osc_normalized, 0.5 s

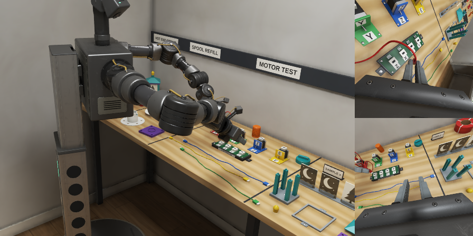R 508 -406 995, 74 20 -64, 26 -97 0, 26. L 593 -119 901, 19 -65 -74, -50 -71 49, 8. Base. Camera -230 -1497 1615, 36 85 -38, 93 -38 3

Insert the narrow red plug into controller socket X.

[0.000, 0.000, 0.000, 0.000, 0.000, 0.000, 0.53, 0.058, 0.129, -0.091, 0.204, -0.536, -0.571, 1.00, 0.000, 0.000, 0.000]
